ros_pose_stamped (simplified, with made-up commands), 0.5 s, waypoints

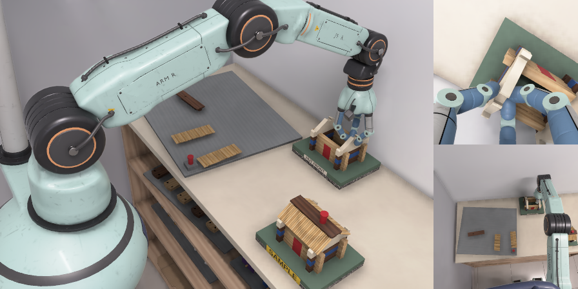R 664 -100 108, 0 -10 -99, 2 99 -10, 8, tips 0 -16 147, 7 7 144, -7 7 144. Base. Camera -150 -672 828, 44 65 -63, 83 -56 0
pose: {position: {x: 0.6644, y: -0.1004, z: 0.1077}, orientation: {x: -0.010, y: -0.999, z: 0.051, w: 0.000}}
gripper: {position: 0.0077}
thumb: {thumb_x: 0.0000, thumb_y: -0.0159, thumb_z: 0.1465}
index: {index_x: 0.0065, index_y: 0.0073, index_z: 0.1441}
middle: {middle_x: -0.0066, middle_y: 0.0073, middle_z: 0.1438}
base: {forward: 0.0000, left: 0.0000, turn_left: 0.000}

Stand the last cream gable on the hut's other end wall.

pose: {position: {x: 0.6650, y: -0.0991, z: 0.1067}, orientation: {x: -0.008, y: -0.999, z: 0.050, w: -0.002}}
gripper: {position: 0.0265}
thumb: {thumb_x: 0.0000, thumb_y: -0.0204, thumb_z: 0.1465}
index: {index_x: 0.0195, index_y: 0.0108, index_z: 0.1469}
middle: {middle_x: -0.0196, middle_y: 0.0108, middle_z: 0.1466}
base: {forward: 0.0000, left: 0.0003, turn_left: 0.000}
